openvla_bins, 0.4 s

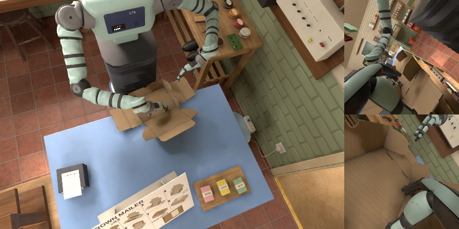R -82 -14 1235, -5 45 89, 89 -38 24, 81, tips 13 -10 103, 18 89 104, 3 89 105. L 75 -210 1250, -21 64 74, 85 -26 46, 81, tips 13 11 103, 18 -90 104, 3 -90 105. Base. Camera 2031, 8 -35 -93

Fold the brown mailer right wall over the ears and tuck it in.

131 143 123 129 129 133 255 128 128 128 128 128 128 128 128 128 128 128 128 128 128 128 255 128 128 128 128 128 128 128 128 128 128 128 128
